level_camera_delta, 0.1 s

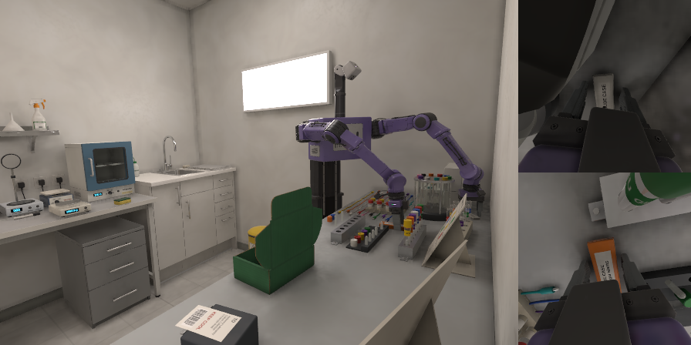R 617 445 1228, 9 99 -8, -62 0 -78, 58. L 1032 445 1357, 8 99 6, 92 -5 -38, 60. Base. Camera 1262, -1 14 99, 100 4 0

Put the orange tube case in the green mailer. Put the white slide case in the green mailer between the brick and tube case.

R500500500500500500500 L500501501500500500500 B500500500
